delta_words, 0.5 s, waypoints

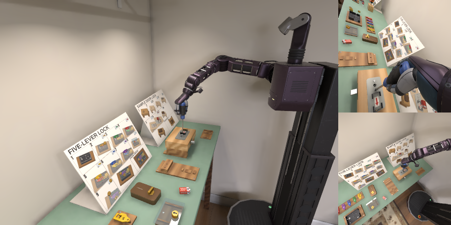R 69 413 1028, 7 99 -8, -91 3 -42, 20, tips 11 20 104, 20 53 105, 6 53 105, -8 36 47, -18 35 43. Base. Camera 652, -1 37 93, 100 2 0

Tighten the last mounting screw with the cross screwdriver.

R left 1 near 1 tipnear 1 ccw 28 close 15t502516496i499489496m500492496r500499500l501499501 B500500500
